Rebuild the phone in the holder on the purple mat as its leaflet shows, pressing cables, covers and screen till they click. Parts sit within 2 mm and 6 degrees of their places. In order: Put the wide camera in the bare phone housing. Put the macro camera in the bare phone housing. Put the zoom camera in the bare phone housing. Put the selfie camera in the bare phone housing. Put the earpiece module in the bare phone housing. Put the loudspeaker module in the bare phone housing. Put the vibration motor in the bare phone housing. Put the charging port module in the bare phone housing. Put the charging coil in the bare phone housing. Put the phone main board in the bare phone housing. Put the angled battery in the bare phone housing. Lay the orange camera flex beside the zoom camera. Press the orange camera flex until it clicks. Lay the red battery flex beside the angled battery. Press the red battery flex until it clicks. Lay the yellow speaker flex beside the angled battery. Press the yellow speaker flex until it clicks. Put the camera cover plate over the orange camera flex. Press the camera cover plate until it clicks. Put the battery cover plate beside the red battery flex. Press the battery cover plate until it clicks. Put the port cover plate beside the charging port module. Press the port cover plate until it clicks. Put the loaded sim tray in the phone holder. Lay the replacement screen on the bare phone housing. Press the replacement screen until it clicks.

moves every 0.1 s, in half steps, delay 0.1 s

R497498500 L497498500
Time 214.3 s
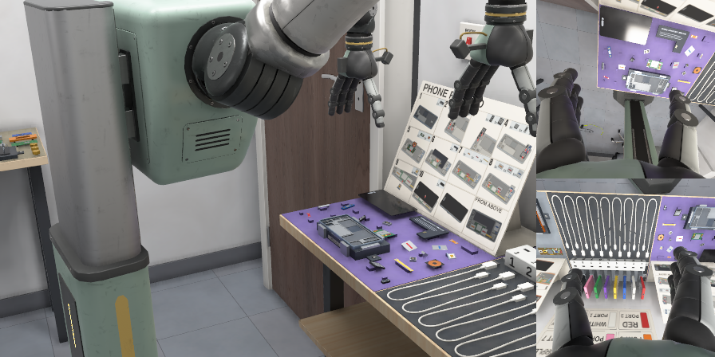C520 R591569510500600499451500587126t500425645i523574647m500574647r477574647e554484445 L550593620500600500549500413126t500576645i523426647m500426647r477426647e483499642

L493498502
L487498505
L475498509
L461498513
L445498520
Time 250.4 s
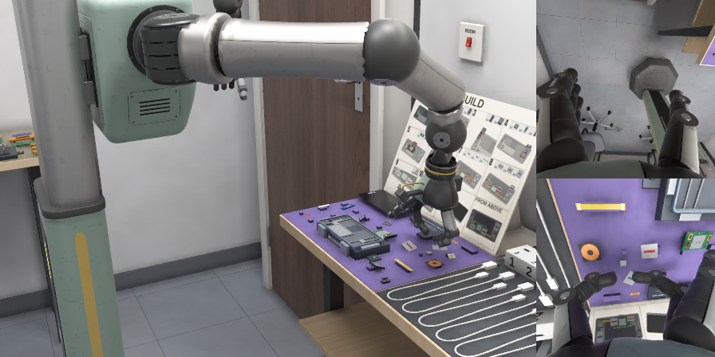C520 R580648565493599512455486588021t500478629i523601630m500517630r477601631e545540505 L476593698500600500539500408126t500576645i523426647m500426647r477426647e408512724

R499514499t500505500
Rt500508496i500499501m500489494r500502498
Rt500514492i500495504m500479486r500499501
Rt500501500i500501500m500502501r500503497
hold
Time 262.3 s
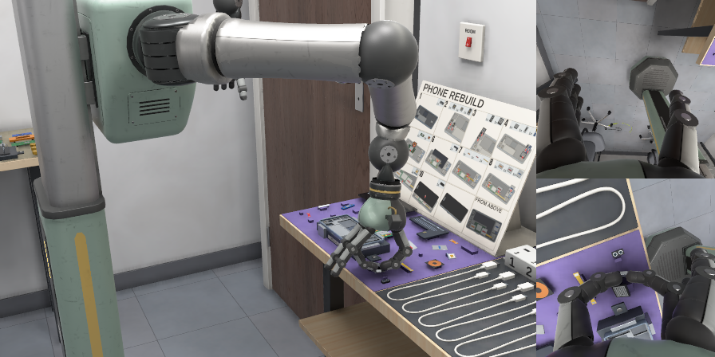C520 R549654545489597477402486486005t500486629i523591638m500508631r477592638e544541504 L476593699500600500539500408126t500576645i523426647m500426647r477426647e409511724

R497500503462500494500e525500622
R497498503463500493500e516500623
R497500503464500494500e508506623
R497500503464500494500e498510625
R497502503464500494500e488520623
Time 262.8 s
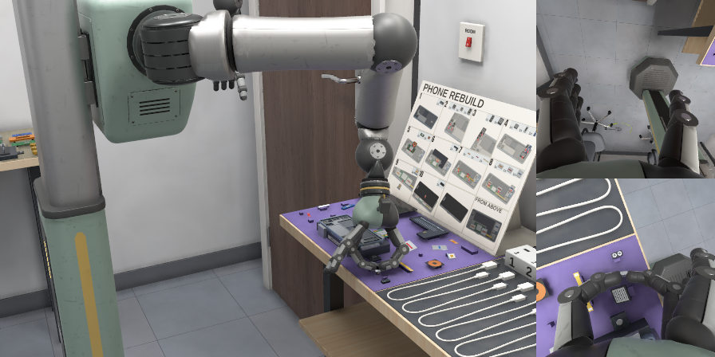C520 R549654545495583445401488490005t500486629i523591638m500508631r477592638e550541535 L476593699500600500539500408126t500576645i523426647m500426647r477426647e409511724

R499502501464500494500e478526620
R499500501472500495500e475520597
hold
hold
hold
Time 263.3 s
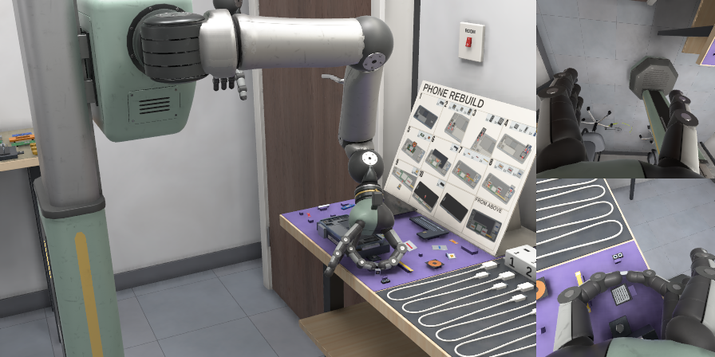C520 R549654545498566425401490493005t500486629i523591638m500508631r477592638e545545560 L476593699500600500539500408126t500576645i523426647m500426647r477426647e409511724

hold
hold
R499502499
R499504499e496498513
hold
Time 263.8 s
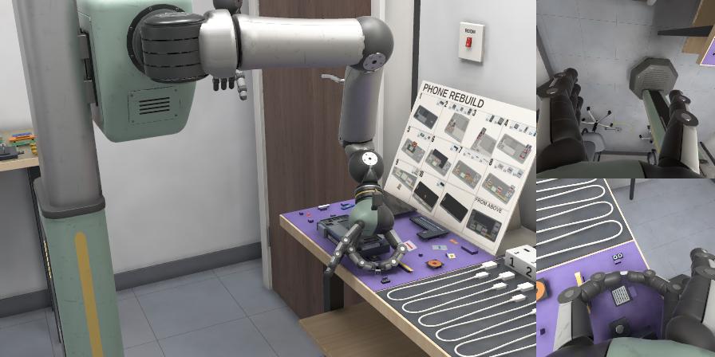C520 R549654545498566425401490493005t500486629i523591638m500508631r477592638e545545560 L476593699500600500539500408126t500576645i523426647m500426647r477426647e408511724

hold
R500500497
hold
Rm500497499
Rt500501500m500499500
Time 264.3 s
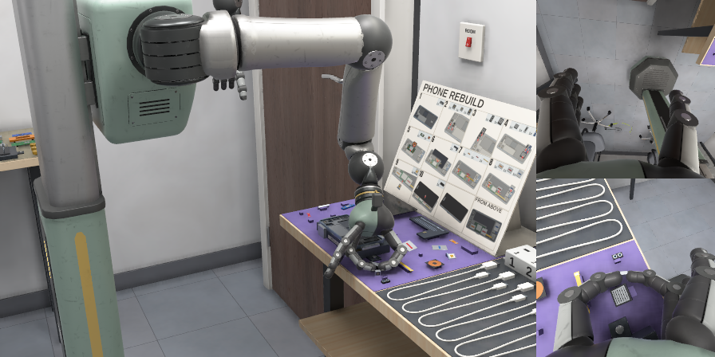C520 R549654545498566425401490493005t500486629i523591638m500508631r477592638e545545561 L476593699500600500539500408126t500576645i523426647m500426647r477426647e408512724

Rt500499500m500501500
hold
Rt500498500m500501500
Rt500496500i500506496m500506500r500505496
Rt500495500i500508494m500507500r500508494
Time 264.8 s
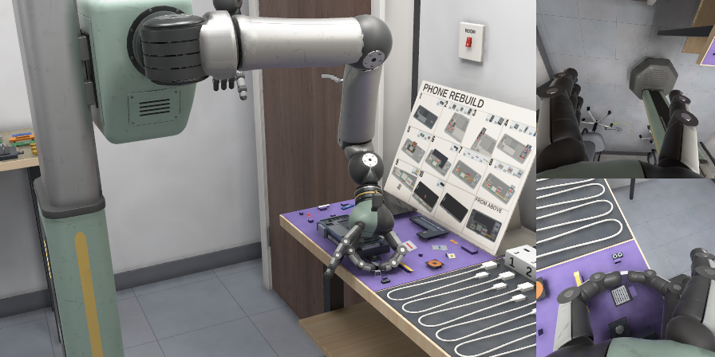C520 R549655545498566425401490493006t500485629i523591638m500509631r477592638e545545561 L476593699500600500539500408126t500576645i523426647m500426647r477426647e408512724

Rt500497500i500508494r500508493
Rt500499500i500506495r500506495
Ri500504497
Ri500503498r500503498
hold
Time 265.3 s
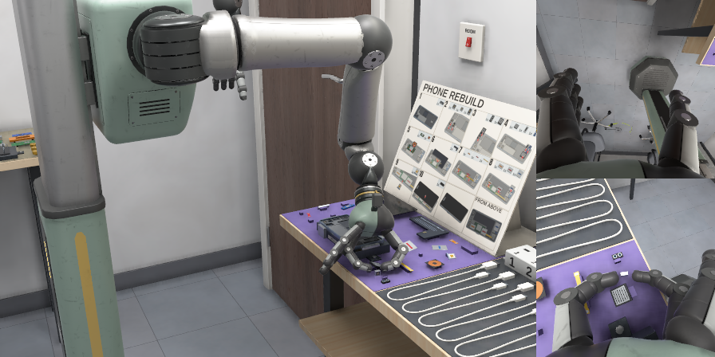C520 R549655545498566425401490493017t500482629i523601630m500516631r477602630e545545561 L476593699500600500539500408126t500576645i523426647m500426647r477426647e408512724

R500500497503500500500
R500498497514500502500m500500499
R498496496528498505500r500501499
R500496494536498506500
R500498494536500506500
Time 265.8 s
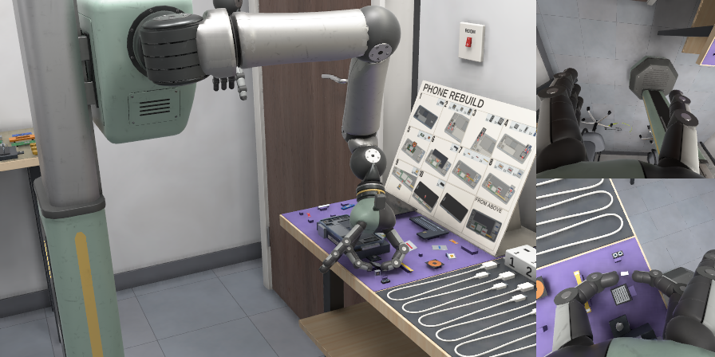C520 R549654545497576435401489491017t500482629i523602629m500516630r477601630e547540554 L476593699500600500539500408126t500576645i523426647m500426647r477426647e408512724

R498498496536502506500e510472396
R500496497536500506500e504486385
R500496497536500506500e495500383
R498498496536500506500e487508383
R500500494536500506500e479510385
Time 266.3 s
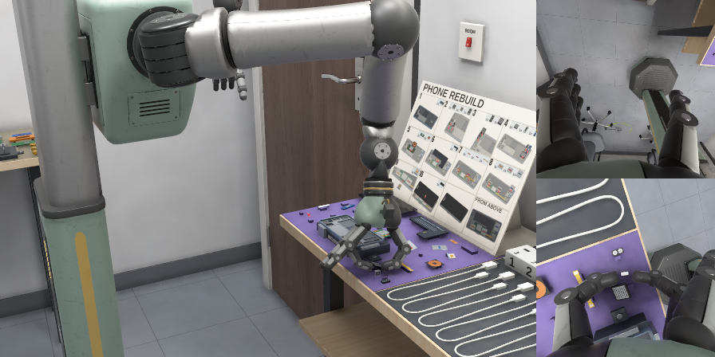C520 R549654545492593463402487487017t500482629i523602629m500516630r477601630e549534525 L475593699500600500539500408126t500576645i523426647m500426647r477426647e408512724

R500498494536500506500e471518385
R498500496536500506500e464524392
R498500496536500506500e459526401
R498498496534500507500e455530411
R498500496536500506500
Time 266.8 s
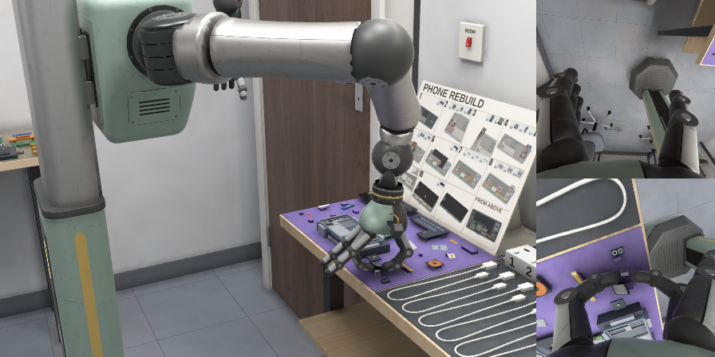C520 R549654545486599496403486482017t500482629i523602629m500516630r477601630e540539494 L476593698500600500539500408126t500576645i523426647m500426647r477426647e408511724

R498500496536502506500
R500498497533502506500
R500500497521500504500
hold
hold
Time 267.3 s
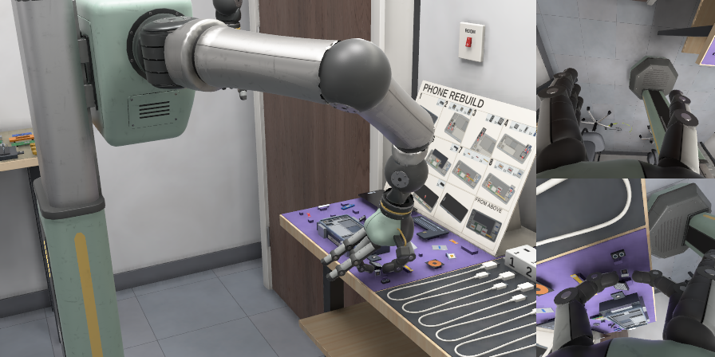C520 R549654545482596521403486479017t500482629i523602629m500516630r477601630e530543478 L476593698500600500539500408126t500576645i523426647m500426647r477426647e408512723

hold
Rt500502500m500499500
Rt500505500m500495500
hold
Rt500504500m500495500
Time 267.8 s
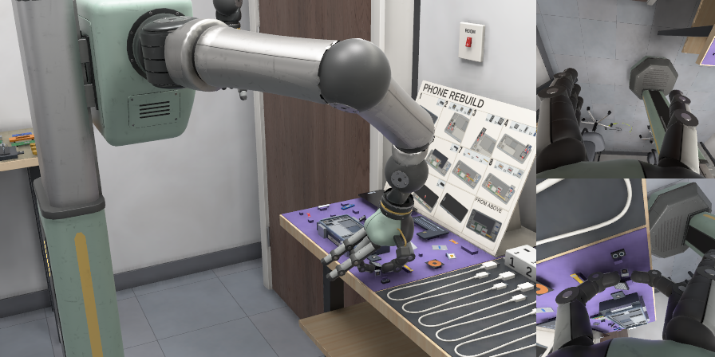C520 R549654545482596521403486479012t500484629i523602629m500514630r477601630e529543478 L476593698500600500539500408126t500576645i523426647m500426647r477426647e408512723

Rt500504500m500495500
Rm500495500
Rt500504500m500495500
Rt500500499m500497498r500500499
Rt500501498i500497503r500498501
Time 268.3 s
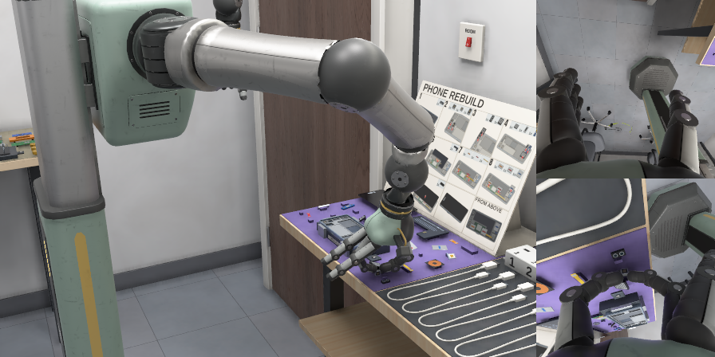C520 R549654545482596521403486479005t500488630i523602629m500510632r477601631e529543478 L476593698500600500539500408126t500576645i523426647m500426647r477426647e408512723

R499498499i500496504m500497497r500497502
R499496499497500500500i500495504r500499501
R499494501484500496500t500501499r500501499
R497496503470500494500
R499498504463500495500
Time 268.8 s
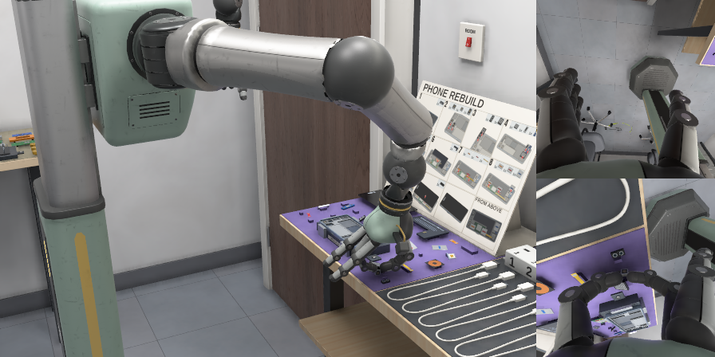C520 R549654545483598514403486480005t500487629i523594636m500509630r477596635e531543479 L476593698500600500539500408126t500576645i523426647m500426647r477426647e408512723

R499498504462500494500t500502499i500502498m500497499r500498502
R497498503460500493500r500496503
R499498501463500493500
R499500501463500493500r500499500
R496500502462500494500r500499500e537500609
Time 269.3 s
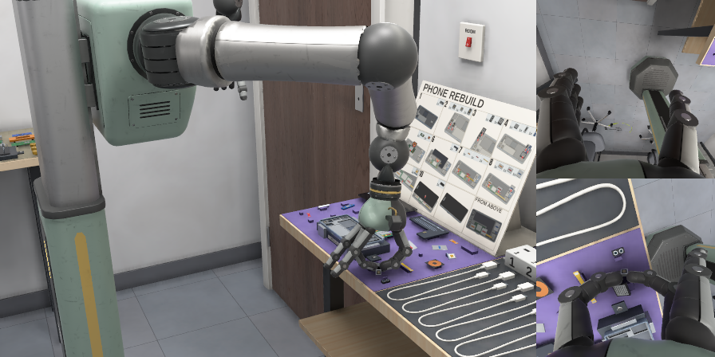C520 R550654545489597479402486486005t500487629i523591638m500509630r477593637e543541500 L476593699500600500539500408126t500576645i523426647m500426647r477426647e408512723

R496502502462500494500r500498501e531490622
R499502504463500493500e521488632 Le503494497
R499500501462500494500e509494640
R500502500464500494500e501498630
R499504499477500495500
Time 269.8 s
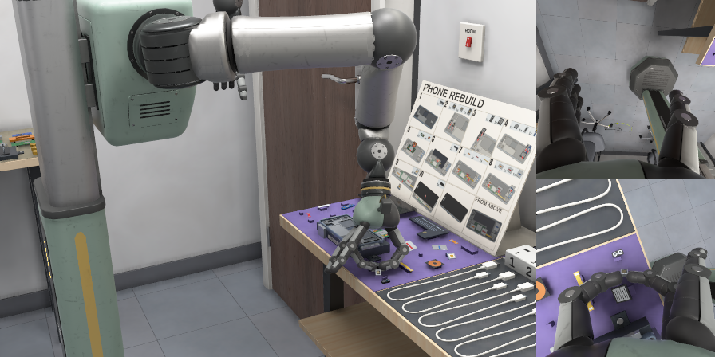C520 R549654545494584446401487491005t500487629i523591638m500509631r477591638e550539533 L476593699500600500539500408126t500576645i523426647m500426647r477426647e408512723

hold
hold
hold
hold
hold
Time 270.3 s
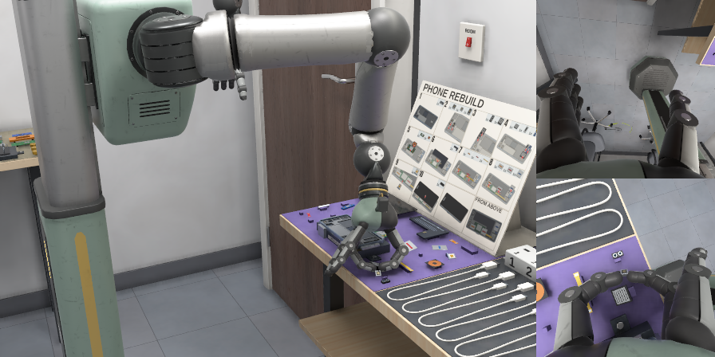C520 R549655545496580440401488491005t500487629i523591638m500509631r477591638e549540543 L476593699500600500539500408126t500576645i523426647m500426647r477426647e408511723

Ri500504497m500498499
R499502499t500501500i500501499m500499500
Rt500499500i500501500m500501500
R500498497503500500500
R500492494513498504500t500498500i500501499m500501500
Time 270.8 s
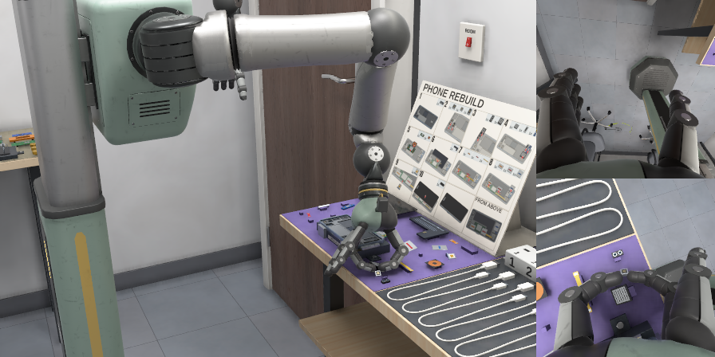C520 R549655545496580441401488491005t500487629i523590639m500510631r477591638e549540543 L475593699500600500539500408126t500576645i523426647m500426647r477426647e408511723

R500486494527498503500t500497500i500504497m500504500r500503498
R498482493545498504500t500496500i500507494m500506500r500507495
R498482493560498504500t500498500i500509493r500509493
R500486492567498502500i500508494r500508494
R500492492564498502500i500505496m500501500e435494321
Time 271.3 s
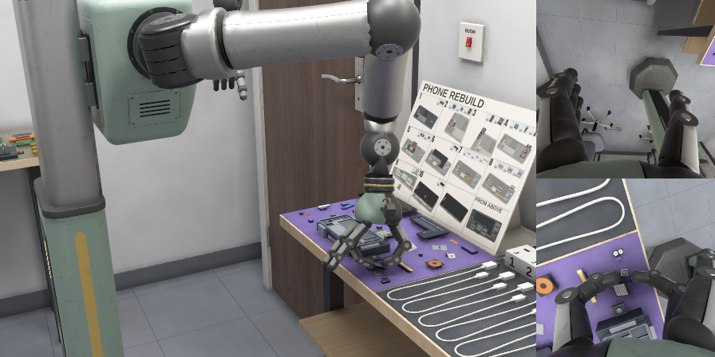C520 R549651545493596474402489485014t500483629i523599633m500515631r477598633e547532516 L476593699500600500539500408126t500576645i523426647m500426647r477426647e408511723

R498496496541500503500i500502498r500503498
R497496500516500501500r500501499
R500498503i500502498
Ri500503497
Rr500503497
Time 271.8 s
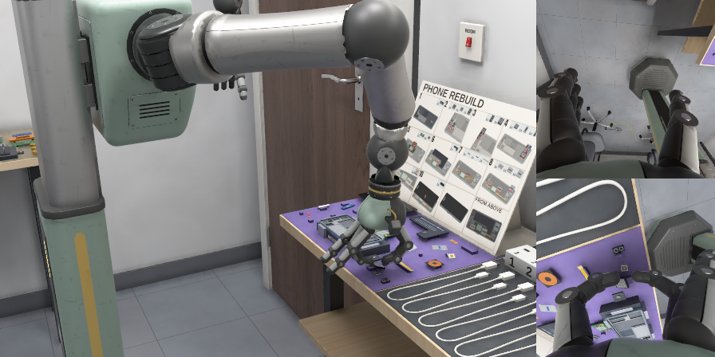C520 R549651545493600499402492482015t500483629i523600632m500516631r477600631e538532491 L476593699500600500539500408126t500576645i523426647m500426647r477426647e408512723

hold
R498498496i500504496
Ri500503497
hold
hold
R497512500500502500500i500503498e503516503
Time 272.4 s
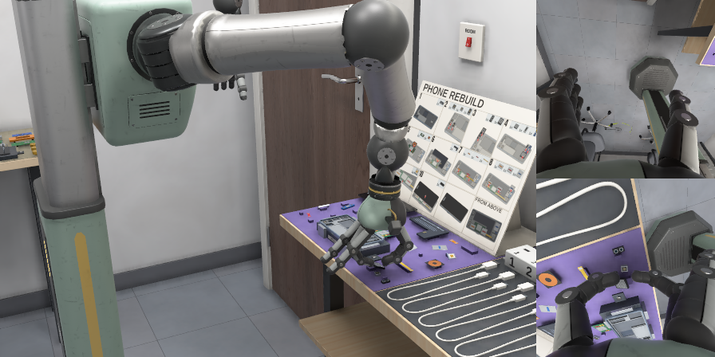C520 R549651545492600499402492482015t500483629i523600632m500516631r477600631e538532491 L476593698500600500539500408126t500576645i523426647m500426647r477426647e408512723

R496522502500504500500e503532500
R496524502500506500500e503530500
R499516501e501522499
R500508503e501512499
Re500502500
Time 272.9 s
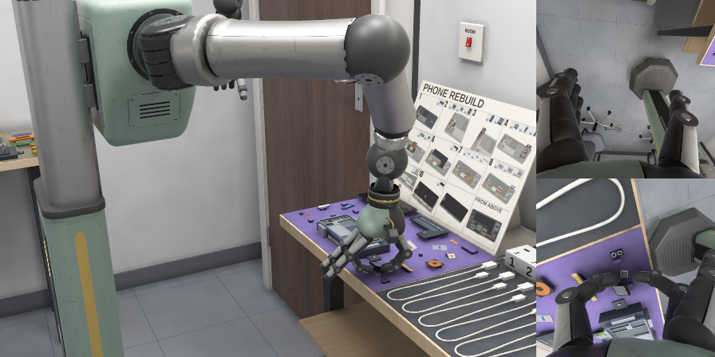C520 R549655545492600499401492485015t500483629i523602630m500516631r477601631e538538490 L476593698500600500539500408126t500576645i523426647m500426647r477426647e408512723

hold
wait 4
R499498501
hold
hold
R499500499
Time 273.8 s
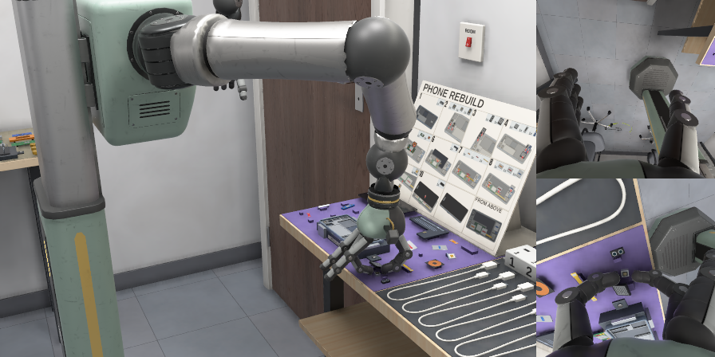C520 R549656546492600499401492485015t500483629i523602629m500516631r477601631e538538491 L476593699500600500539500408126t500576645i523426647m500426647r477426647e408512723

Rt500502500m500498500r500502498
Rt500505500m500495500
Rm500495500
Rt500504500m500495500
Rt500504500m500495500
Rm500495500
Rt500500499m500497498
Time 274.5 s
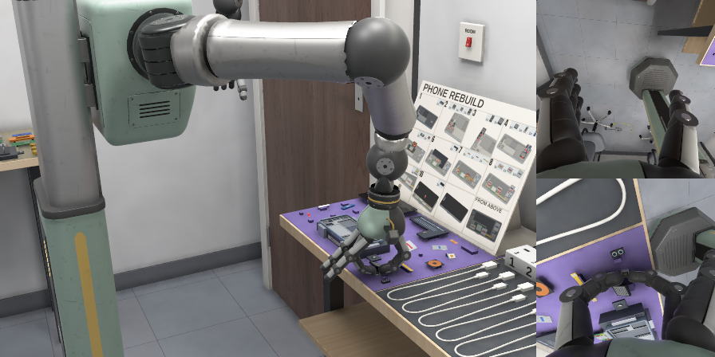C520 R549656546492600499401492485005t500488629i523602629m500510631r477600632e538538491 L476593699500600500539500408126t500576645i523426647m500426647r477426647e408512723

Ri500496504m500496497r500500499
Ri500494505r500498501
R500496500i500494505m500497498r500498501
R500490500t500502499m500498499e497504492
R499486499i500496503m500497499r500502498e495504490
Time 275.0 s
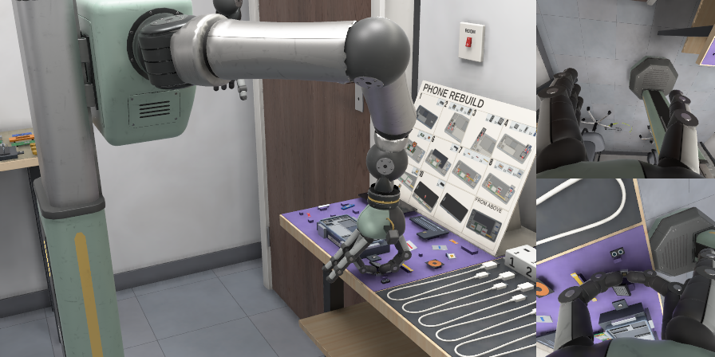C520 R549656546492600499401492485005t500487629i523597634m500509630r477594636e538538491 L476593699500600500539500408126t500576645i523426647m500426647r477426647e408512723

R497484497e495502490
R497482500e495504490
R497482500i500498502r500504497e495504490
R500488500
Ri500499500
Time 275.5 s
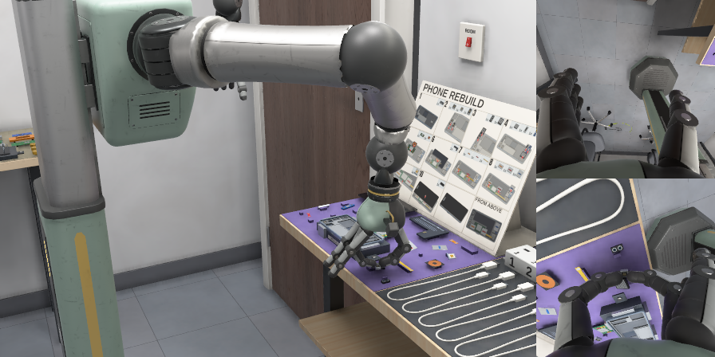C520 R549652546492600499401492485005t500487629i523594637m500509631r477592638e537539487 L476593699500600500539500408126t500576645i523426647m500426647r477426647e408512723

Ri500503498
Ri500502498
R496496502i500499500
R492486514500498500500e504504504
R488476533500496500500i500497502e510508512
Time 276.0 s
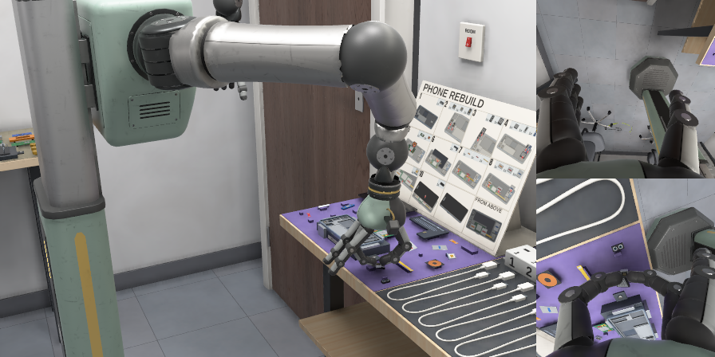C520 R549651546492600499401492485005t500487629i523593636m500509631r477594636e537539488 L476593699500600500539500408126t500576645i523426647m500426647r477426647e408512723

R480478556500492500500
R474482574500490500500
R469486586500488500500
R467490590501488501500
R467494593503488500500e531498587
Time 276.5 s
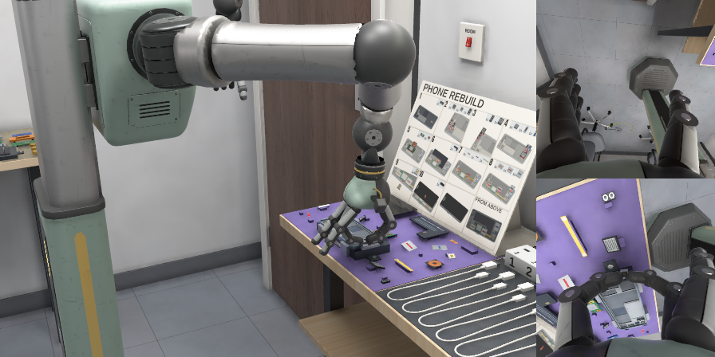C520 R544646562493600498403492478005t500487629i523591638m500509631r477594636e543540499 L476593699500600500539500408126t500576645i523426647m500426647r477426647e408512723

R469496592503488500500
R470498584500488500500
R470502579500490500500
R475504567503492500500
R479504557503492500500
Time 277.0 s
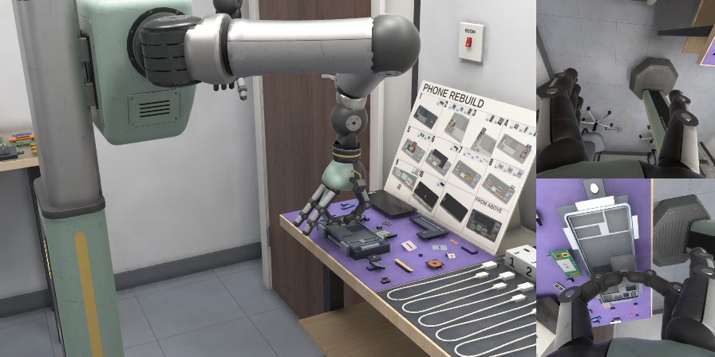C520 R536646586492600498406492467005t500487629i523590638m500509631r477594636e549541523 L476593699500600500539500408126t500576645i523426647m500426647r477426647e408511723

R483506547501492501500
R486506539500494500500
R489508526501496499500e500500533
R493510516
R497504506
